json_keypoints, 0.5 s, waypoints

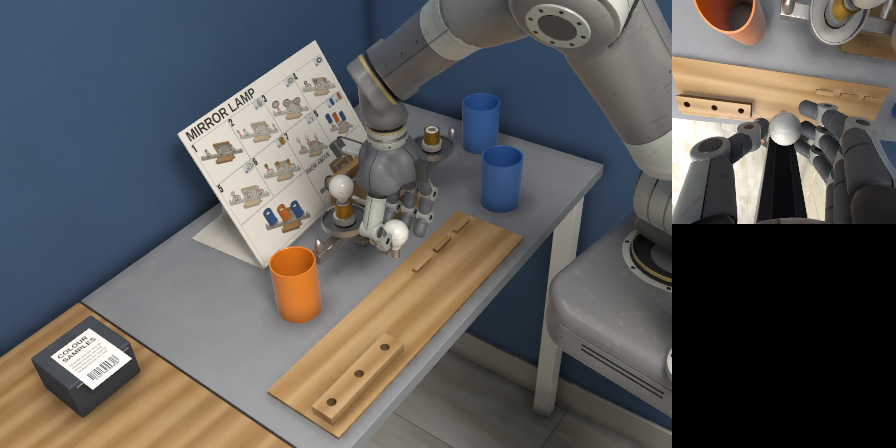R 450 151 179, 0 -2 -100, 24 -97 2, 39, tips 0 -31 176, 30 27 178, 0 31 179, -30 27 177. Base. Camera -240 796 948, 62 -48 -62, -66 -74 -9
{"arm": {"points": [449.6, 153.6, 299.2, 442.8, 179.4, 178.5, 457.0, 122.1, 179.9], "thumb": [0.0, -31.1, 176.0], "index": [30.3, 27.4, 177.6], "middle": [0.0, 31.3, 178.9], "ring": [-30.3, 27.1, 177.4]}, "base": [0.0, 0.0, 0.000]}

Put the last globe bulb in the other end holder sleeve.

{"arm": {"points": [508.8, 59.0, 322.7, 491.6, 66.5, 202.2, 532.4, 48.8, 203.4], "thumb": [0.0, -28.1, 175.0], "index": [30.3, 27.6, 177.6], "middle": [0.0, 24.4, 177.5], "ring": [-30.3, 27.2, 177.4]}, "base": [-0.1, 0.0, 0.000]}
